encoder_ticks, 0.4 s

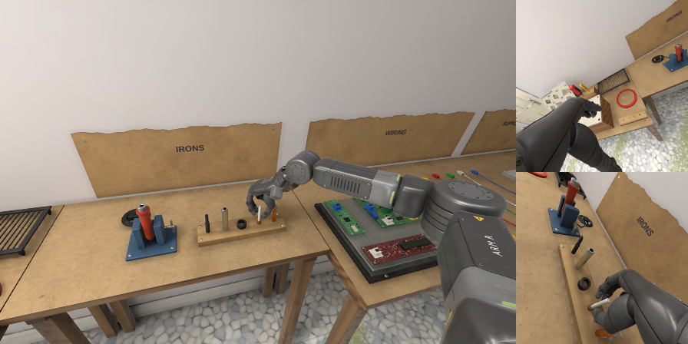R joints 85 65 -86 89 88 -47 -4, 562 -345 66, 0 0 -100, 89 45 0, 16, tips 16 32 123, 23 63 125, 6 64 125, -10 40 65, -21 39 59. L joints 32 108 12 108 107 -86 21, 356 430 393, 0 0 -100, -100 0 0, 96, tips 15 12 123, 21 -106 124, 4 -106 125, -13 -107 122, -28 -104 102. Torso joints 230. Base. Head -31 28. Camera 121 -47 558, 71 -45 -54, -51 -86 5
3010,2784,1069,3058,3044,1514,2005,16,16,32,123,23,63,125,6,64,125,-10,40,65,-21,39,59,2415,3274,2185,3275,3265,1073,2284,96,15,12,123,21,-106,124,4,-106,125,-13,-107,122,-28,-104,102,230,0,0,2048,1697,2367

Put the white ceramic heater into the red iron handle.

2970,2773,1067,3037,3050,1552,1970,22,15,28,125,23,66,125,6,65,125,-10,40,65,-21,39,60,2414,3274,2185,3275,3265,1073,2284,96,15,12,123,21,-106,124,4,-106,125,-13,-107,122,-28,-104,102,230,0,0,2048,1698,2367
